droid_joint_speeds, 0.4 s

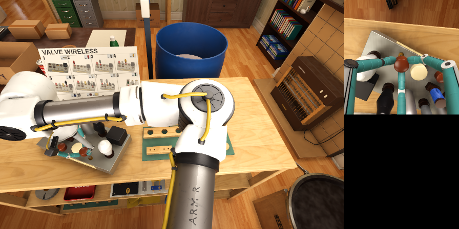R joints 109 46 -101 115 100 -86 28, 543 -169 119, 0 0 -100, 76 65 0, 23, tips 0 -19 198, 16 9 199, -15 9 199. Torso joints 330. Base. Camera 185 -302 674, 50 -33 -80, -50 -87 4

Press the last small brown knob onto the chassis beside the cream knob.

[-0.01, 0.00, -0.06, 0.01, -0.04, 0.06, 0.01, 0.95, 0.000, 0.000, 0.000, 0.000, 0.000, 0.000, 0.000, 0.000, 0.000, 0.001, 0.000, 0.000, 0.000]
